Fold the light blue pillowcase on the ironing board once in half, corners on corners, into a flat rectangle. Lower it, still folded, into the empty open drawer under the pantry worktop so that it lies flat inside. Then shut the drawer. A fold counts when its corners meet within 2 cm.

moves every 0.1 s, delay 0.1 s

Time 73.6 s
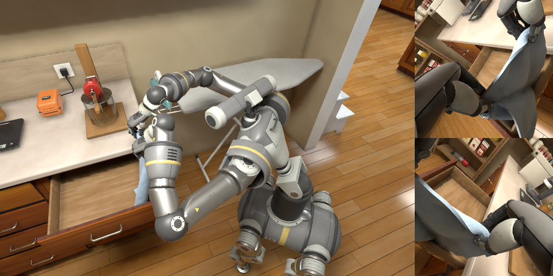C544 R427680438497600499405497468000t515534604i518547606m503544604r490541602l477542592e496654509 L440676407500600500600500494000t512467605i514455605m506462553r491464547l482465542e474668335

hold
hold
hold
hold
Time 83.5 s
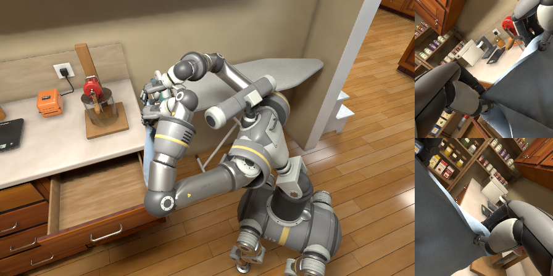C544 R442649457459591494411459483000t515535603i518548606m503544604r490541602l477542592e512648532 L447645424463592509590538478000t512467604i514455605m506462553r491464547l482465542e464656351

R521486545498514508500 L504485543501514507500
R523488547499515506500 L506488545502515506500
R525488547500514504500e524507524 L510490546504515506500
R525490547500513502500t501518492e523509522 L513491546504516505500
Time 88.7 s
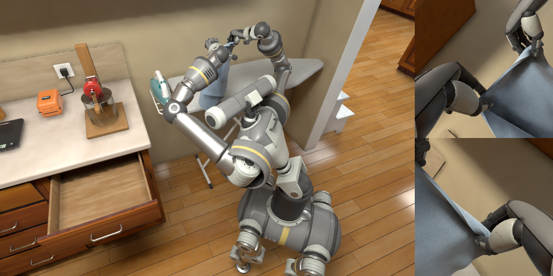C544 R530640564468590530434456561000t513535603i518548606m503545605r490541602l477542592e603673559 L506636540483577562509564424000t512467604i514455605m506462553r491464547l482465542e469648437

hold
hold
hold
hold
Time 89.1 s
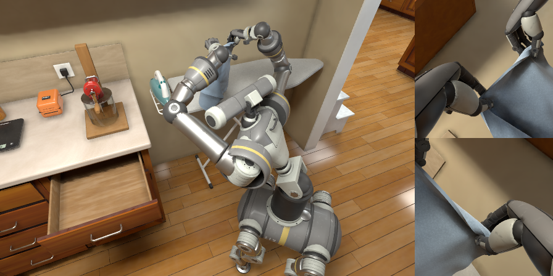C544 R530640564468590530434456561000t513535603i518548606m503545605r490541602l477542592e603673559 L506636540483577562509564424000t512467604i514455605m506462553r491464547l482465542e469648437

hold
hold
hold
hold
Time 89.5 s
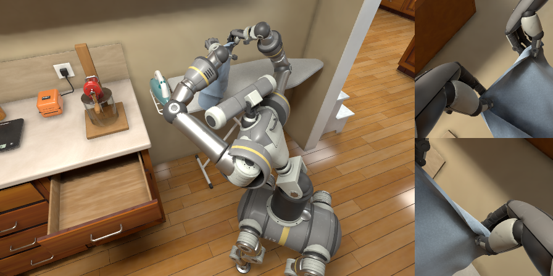C544 R530640564468590530434456561000t513535603i518548606m503545605r490541602l477542592e603673559 L506636540483577562509564424000t512467604i514455605m506462553r491464547l482465542e469648437

hold
hold
hold
hold
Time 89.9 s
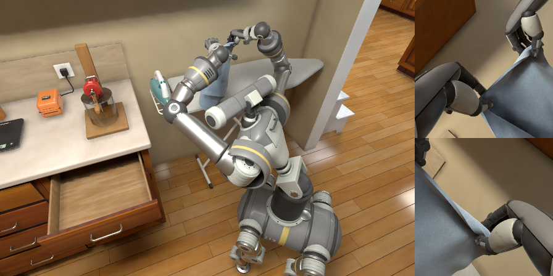C544 R530640564468590530434456561000t513535603i518548606m503545605r490541602l477542592e603673559 L506636540483577562509564424000t512467604i514455605m506462553r491464547l482465542e469648437

hold
hold
hold
hold
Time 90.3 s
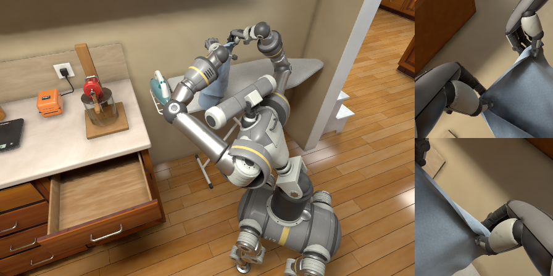C544 R530640564468590530434456561000t513535603i518548606m503545605r490541602l477542592e603673559 L506636540483577562509564424000t512467604i514455605m506462553r491464547l482465542e469648437

hold
hold
hold
hold
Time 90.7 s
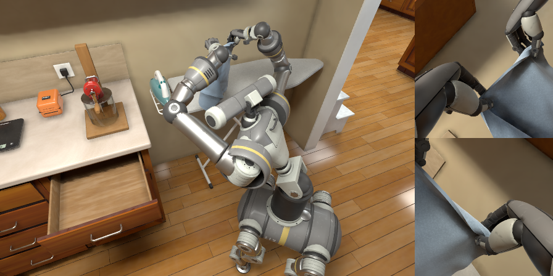C544 R530640564468590530434456561000t513535603i518548606m503545605r490541602l477542592e603673559 L506636540483577562509564424000t512467604i514455605m506462553r491464547l482465542e469648437

R496509504500501499500 L496509503e498500497
R492519508 L492519507501500500500e496500494
R488524511499500499500 L490523511e496497492
R487525513498500498500e513503494 L489524512501500499500e498494493
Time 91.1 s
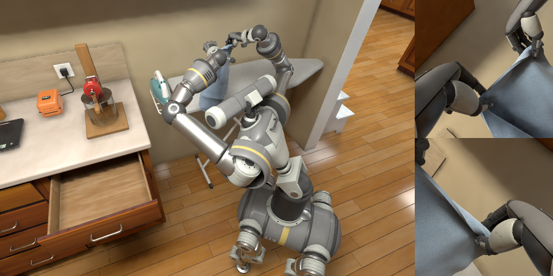C544 R527646566469590530434457562000t513535603i518548606m503545605r490541602l477542592e606675558 L504642542483576563509565424000t512467604i514455605m506462553r491464547l482465542e468648436

R486525515e511501495 L486523513502500499500e499494494
R485523515499500499500 L485522513e501493496
R483522516499500499500 L483522515502499500500e501498500
R480523518 L481521517e501504505
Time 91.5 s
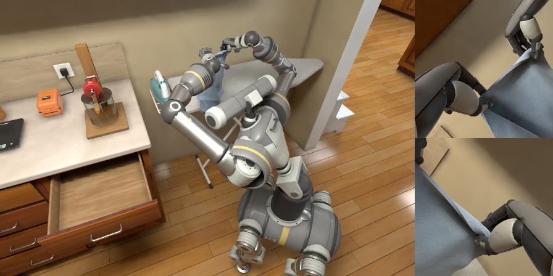C544 R521657573471592528433460563000t513535603i518548606m503545605r490541602l477542592e610676556 L498652548484575564510566426000t512467604i514455605m506462553r491464547l482465542e467646434

R479521519499500499500 L481521518502499499500e499512508
R479520520498500499500 L480519519503498499500e498518510
R477521521498500499500 L478520520503498499500e498522511
R477522522499500499500 L478520520503498500500e499523512
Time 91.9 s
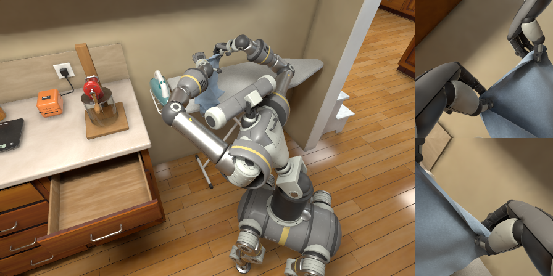C544 R511666582473593526433463564000t513535603i518548606m503545605r490541602l477542592e607676558 L489661556483573567513569428000t512467604i514455605m506462553r491464547l482465542e467650437

R477523522499500498500 L479521521503498500500e501524513
R476525522499500498500 L478522521503498500500e502525514
R476526521498500498500 L479523521503498500500e504525514
R478527521498500498500 L481524519503498500500e505525514
